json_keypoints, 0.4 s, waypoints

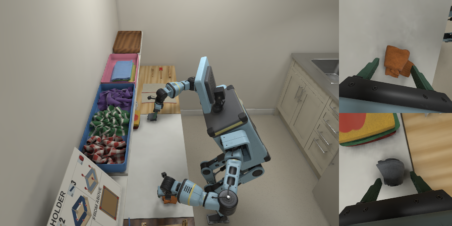R 548 -400 47, 30 0 -95, -1 -100 -1, 77. L 468 380 46, -1 -32 -95, -100 0 1, 86. Base. Camera 516 1232 1348, -5 -78 -62, -100 4 2
{"right": {"points": [512.3, -400.6, 161.4, 548.9, -351.4, 47.3, 547.6, -448.7, 46.5]}, "left": {"points": [469.3, 418.3, 160.0, 415.3, 380.6, 46.5, 521.3, 380.3, 45.7]}, "base": [0.0, 0.0, 0.000]}

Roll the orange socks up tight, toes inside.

{"right": {"points": [517.4, -401.8, 139.6, 554.8, -352.3, 25.9, 553.5, -449.6, 24.8]}, "left": {"points": [467.6, 411.5, 139.5, 414.0, 375.0, 25.5, 520.0, 374.7, 25.0]}, "base": [0.1, 0.0, 0.000]}
